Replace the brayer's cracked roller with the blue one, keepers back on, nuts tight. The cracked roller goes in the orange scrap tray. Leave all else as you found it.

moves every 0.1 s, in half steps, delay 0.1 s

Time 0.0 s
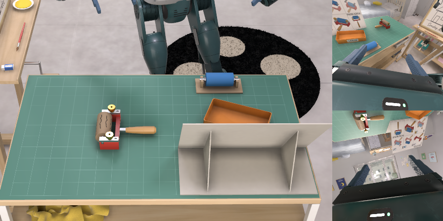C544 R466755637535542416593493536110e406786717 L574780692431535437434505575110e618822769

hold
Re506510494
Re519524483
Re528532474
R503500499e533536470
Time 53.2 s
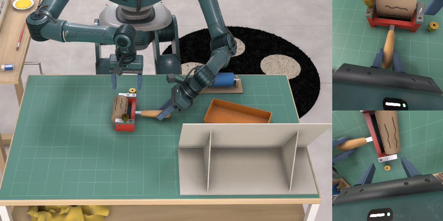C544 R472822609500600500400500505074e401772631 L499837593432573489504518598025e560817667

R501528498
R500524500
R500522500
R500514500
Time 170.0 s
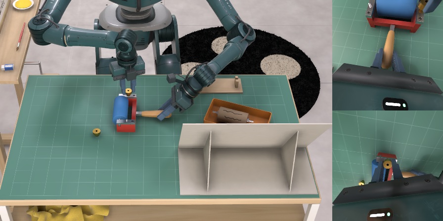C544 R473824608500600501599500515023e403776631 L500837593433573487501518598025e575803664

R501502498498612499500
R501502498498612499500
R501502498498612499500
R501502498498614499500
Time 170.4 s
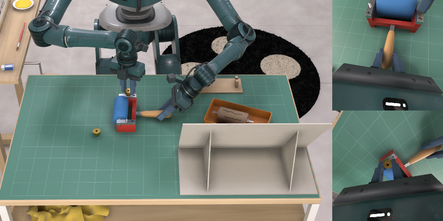C544 R473824608500600500584500446023e403777632 L500837593433573487501518598025e575803664

R501502498498614499500
R501502498498612499500
R501502498498604499500
R500502500498566499500
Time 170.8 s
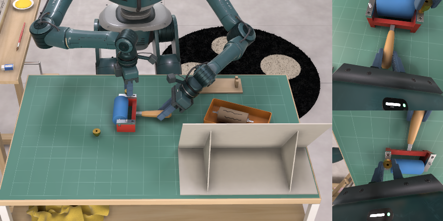C544 R473824608500600500508500400023e404779632 L500837593433573487501518598025e575803664

R500502500498526499500
hold
hold
R500502500498498499510
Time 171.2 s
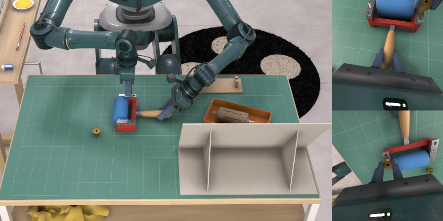C544 R473824608500600500496500400023e404780632 L500837593433573487501518598025e575803664

R500502500498498499509
hold
R500498500500500500500
R500498500500492500500
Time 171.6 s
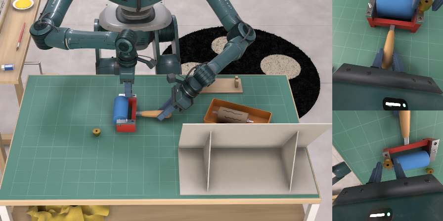C544 R473824608500600500497500400032e404780632 L500837593433573487501518598025e575803664

R501498498500454500500
R500500500500412500500
R498500499500392500500
R498500499500388500500
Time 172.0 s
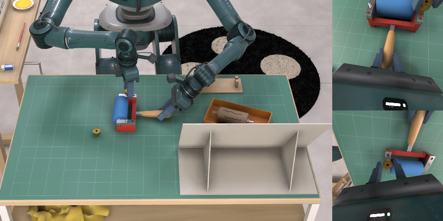C544 R473824608500600500548500412032e403778632 L500837593433573487501518598025e575803664

R500500500502388501500
R502500501502386501500
R502500501500386500500
R500500500500388500500
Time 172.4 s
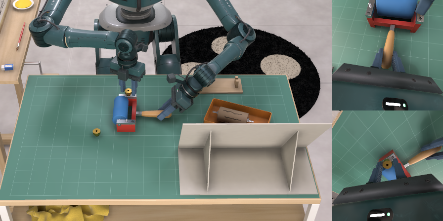C544 R473824608500600500597500477032e403777631 L500837593433573487501518598025e575803664

R498500499500388500500
R500500500500388500500
R500500500500388500500
R500500500500386500500
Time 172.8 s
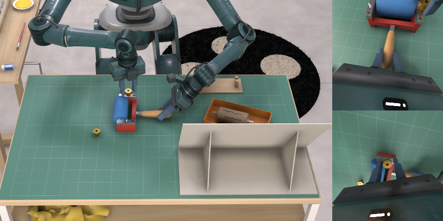C544 R473824608500600500583500556032e403775631 L500837593433573487501518598025e575803664

R500500500500388500500
R500500500500388500500
R500500500499388502500
R498500499499388502500
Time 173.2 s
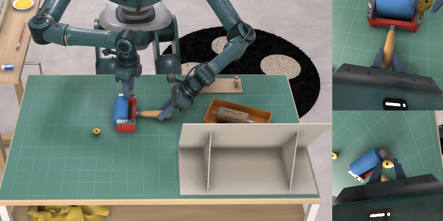C544 R473824608500600500524500597032e403774631 L500837593433573487501518598025e575803664

R500500500502388501500
R500500500502386501500
R500500500500386500500
R500500500500388500500
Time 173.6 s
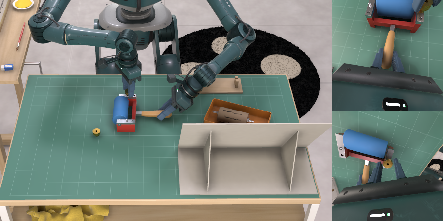C544 R473824608500600500436500577032e403773631 L500837593433573487501518598025e575803664

R500500500502388501500
R500500500502388501500
R500500500500386500500
R498500499500386500500
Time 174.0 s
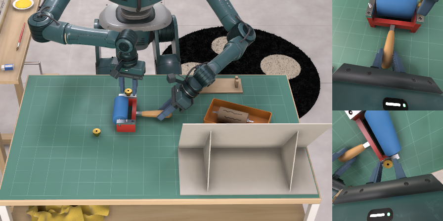C544 R473824608500600500400500505032e403772631 L500837593433573487501518598025e575803664

R498500499499388502500
R500500500499388502500
R500500500502388501500
R500500500502396501500
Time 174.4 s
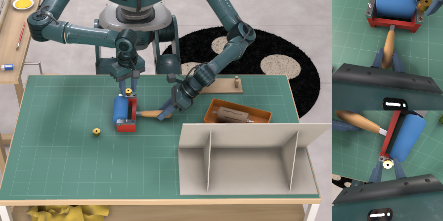C544 R473824608500600500429500429032e402771631 L500837593433573487501518598025e575803664

R500500500500434500500
R500500500500474500500
hold
hold
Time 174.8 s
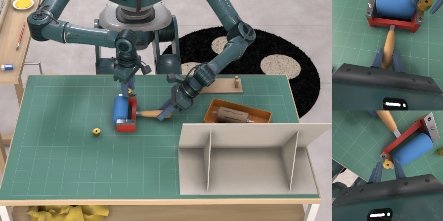C544 R473824608500600500454500411032e402771631 L500837593433573487501518598025e575803664

R500500500500502500468
hold
hold
hold
R500500500500508500500
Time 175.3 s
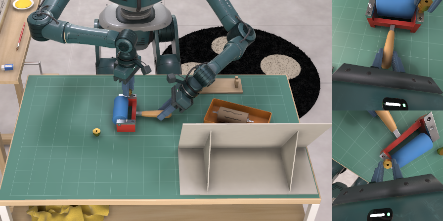C544 R473824608500600500453500412023e402771631 L500837593433573487501518598025e575803664

R500500500500546500500
R500500500500588500500
R500500500500608500500
R500500500498612499500
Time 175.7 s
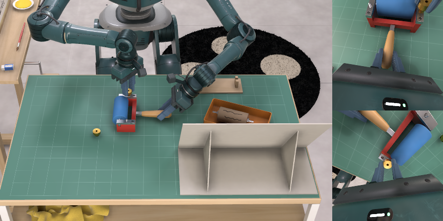C544 R473824608500600500420500439022e403771631 L500837593433573487501518598025e575803664

R500500500498612499500
R502500501500612500500
R502500501500612500500
R502500501498614499500
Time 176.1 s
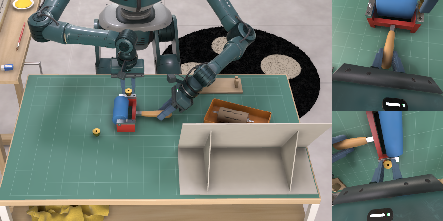C544 R473824608499600500402499518022e403772631 L500837593433573487501518598025e575803664

R502500501498614499500
R502500501499612497500
R502500501499612497500e497500501
R502500501499612497500
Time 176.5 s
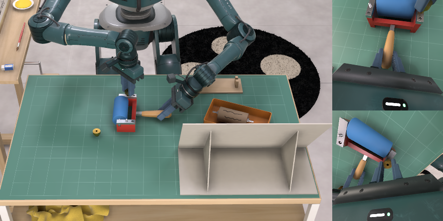C544 R473824608499600500447499585022e403773631 L500837593433573487501518598025e575803664

R502500501498612499500
R502500501498614499500
R503500499498614499500
R503500499498612499500
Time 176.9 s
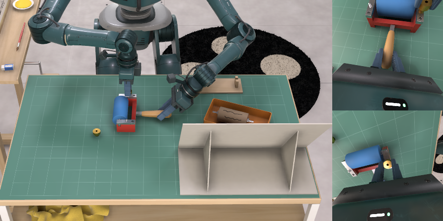C544 R473824608500600501527499596022e403774631 L500837593433573487501518598025e575803665

R503500499498612499500
R503500499498612499500
R503500499498612499500
R503500499498614499500
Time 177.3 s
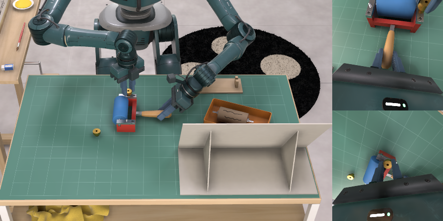C544 R473824608500600501584499554022e403775631 L500837593433573487501518598025e575803665

R503500499497614501500
R501500498497612501500
R501500498498612499500e500502500
R501500498498612499500
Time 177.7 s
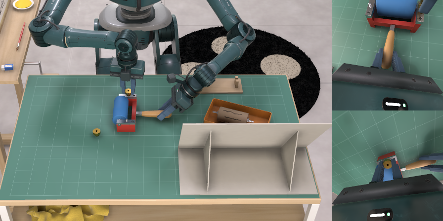C544 R473824608500600501593500464022e403777632 L500837593433573487501518598025e575803664

R501500498498614499500
R501500498498614499500
R501500498498612499500
R500500500498604499500
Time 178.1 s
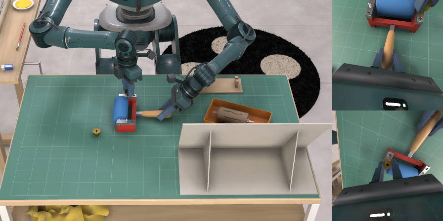C544 R473824608500600501536501407022e403779632 L500837593433573487501518598025e575803664

R500500500498566499500
R500500500498526499500
hold
hold
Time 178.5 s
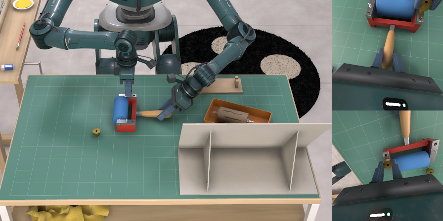C544 R473824608500600500497500400022e403780632 L500837593433573487501518598025e575803664

R500500500499498502511
hold
R500500500498500499500
hold
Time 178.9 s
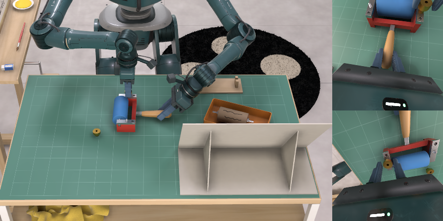C544 R473824608500600500497500400033e404779632 L500837593433573487501518598025e575803664

R500500500500492500500
R500500500500454500500
R500500500500412500500
R500500500500392500500
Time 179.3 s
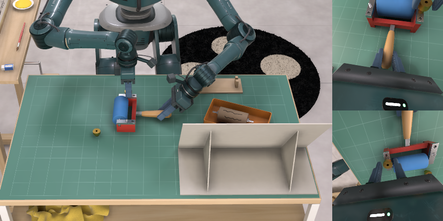C544 R473824608501600500520500402033e403779632 L500837593433573487501518598025e575803664

R500500500499388502500
R500500500499388502500
R500500500502388501500
R500500500502388501500
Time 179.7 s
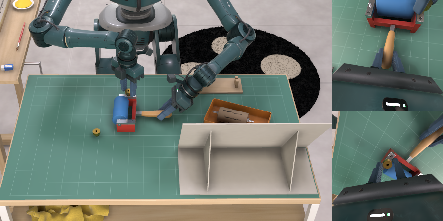C544 R473824608500600499580499440033e403777632 L500837593433573487501518598025e575803664

R500500500500386500500
R500500500500386500500
R500500500500388500500
R500500500500388500500
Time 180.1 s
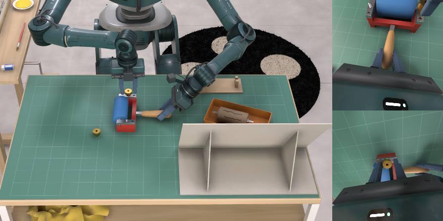C544 R473824608500600500596500529033e403775631 L500837593433573487501518598025e575803664

R500500500500388500500
R498500499500388500500
R498500499499388502500
R500500500499388502500
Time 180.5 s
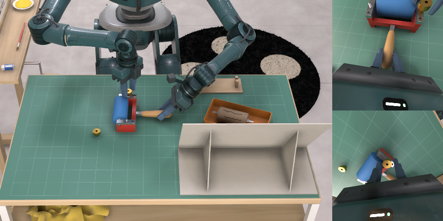C544 R473824608500600500544500590033e403774631 L500837593433573487501518598025e575803664

R502500501502388501500
R500500500502388501500
R500500500500388500500
R500500500500386500500
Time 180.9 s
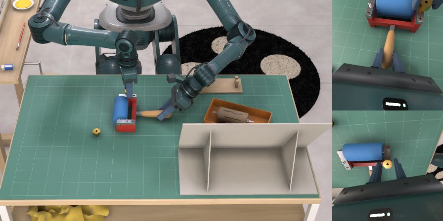C544 R473824608500600500463500593033e403773631 L500837593433573487501518598025e575803664

R500500500502386501500
R498500499502388501500
R500500500500388500500
R500500500500388500500
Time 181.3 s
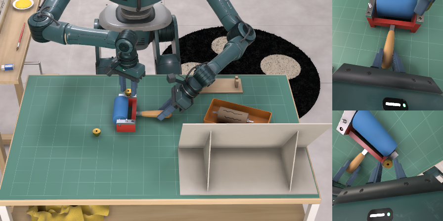C544 R473824608500600500406500535033e403772631 L500837593433573487501518598025e575803664

R500500500499388502500
R500500500499388502500
R500500500502386501500
R500500500502386501500
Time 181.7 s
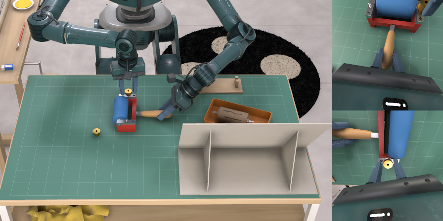C544 R473824608500600499411500455033e403771631 L500837593433573487501518598025e575803664

R500500500500394500500
R500500500500434500500
hold
hold
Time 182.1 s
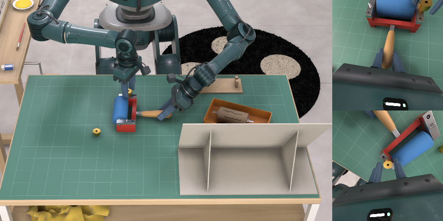C544 R473824608500600500452500412033e402771631 L500837593433573487501518598025e575803664

R500500500500500500500
hold
R500500500500500500468
hold
hold
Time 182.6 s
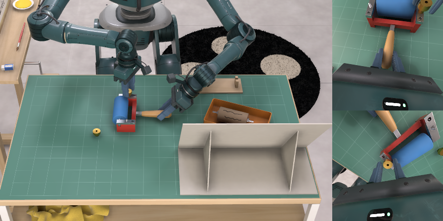C544 R473824608500600500453500412024e402770631 L500837593433573487501518598025e575803664

hold
R500500500500508500500
R500500500500546500500
R500500500500588500500
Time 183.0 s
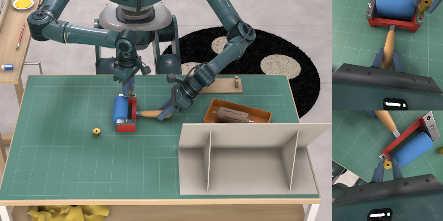C544 R473824608500600500448500415023e403770631 L500837593433573487501518598025e575803664

R499500502500608500500
R499500502498612499500
R499500502498612499500
R502500501500612500500
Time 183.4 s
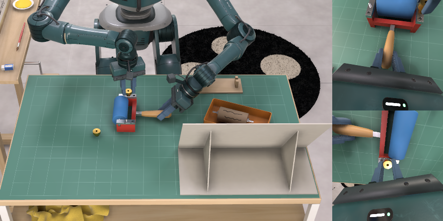C544 R473824608500600500401500487023e403772631 L500837593433573488501518598025e575803664

R502500501500612500500
R502500501498612499500
R502500501498612499500
R502500501499614497500
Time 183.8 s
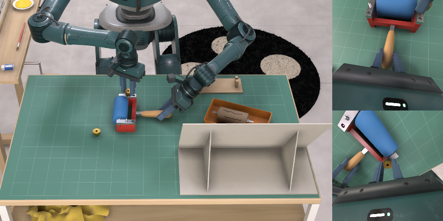C544 R473824608499600500423499564023e403773631 L500837593433573488501518598025e575803664

R502500501499612497500
R504500502499612497500
R504500500498612499500e500500500
R504500500498612499500
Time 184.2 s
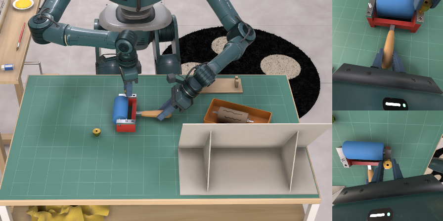C544 R472824608499600501496499600023e403774631 L500837593433573488501518598025e575803664

R503500499496612498500
R503500499496614498500
R503500499496614498500
R503500499498612499500
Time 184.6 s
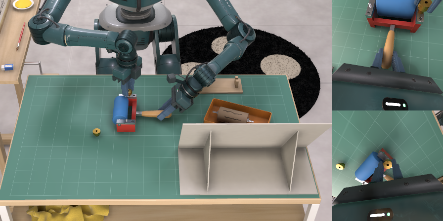C544 R473824608500600501571500570023e403775631 L500837593433573487501518598025e575803664

R504500497498612499500
R504500497498612499500
R501500498498612499500
R501500498498614499500
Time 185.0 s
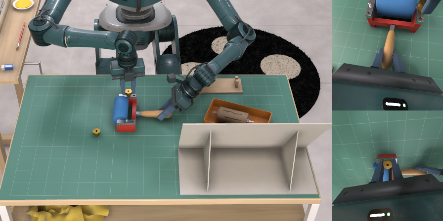C544 R473824608500600501600500496023e403776631 L500837592433573487501518598025e575803664

R501500498498614499500
R501500498498612499500
R501500498498612499500e500500500
R501500498498612499500
